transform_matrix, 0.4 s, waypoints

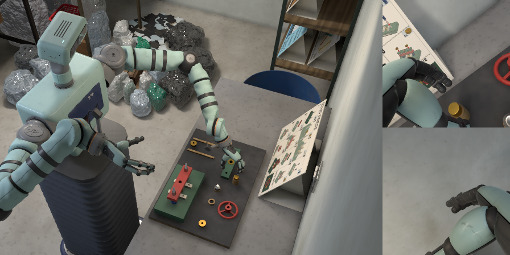R 464 -219 662, 65 71 -28, 71 -69 -9, 81, tips 13 -10 103, 18 89 104, 3 90 105. L 574 216 121, 0 -22 -97, -100 -7 1, 50, tips 13 -8 105, 20 -71 106, 6 -71 106. Base. Camera 892 -830 1608, -29 60 -75, 90 45 1
right matrix: 0.262 0.715 0.649 0.464 0.142 -0.693 0.706 -0.219 0.954 -0.093 -0.283 0.662; gripper: 0.081; thumb: 0.013 -0.010 0.103; index: 0.018 0.089 0.104; middle: 0.003 0.090 0.105
left matrix: 0.071 -0.997 0.003 0.574 -0.972 -0.070 -0.224 0.216 0.224 0.013 -0.975 0.121; gripper: 0.050; thumb: 0.013 -0.008 0.105; index: 0.020 -0.071 0.106; middle: 0.006 -0.071 0.106
base: 0.000 0.000 0.000

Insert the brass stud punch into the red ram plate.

right matrix: 0.262 0.714 0.649 0.464 0.142 -0.693 0.706 -0.219 0.955 -0.093 -0.283 0.662
left matrix: 0.070 -0.997 0.013 0.588 -0.963 -0.071 -0.261 0.247 0.261 0.006 -0.965 0.110; thumb: 0.013 -0.007 0.105
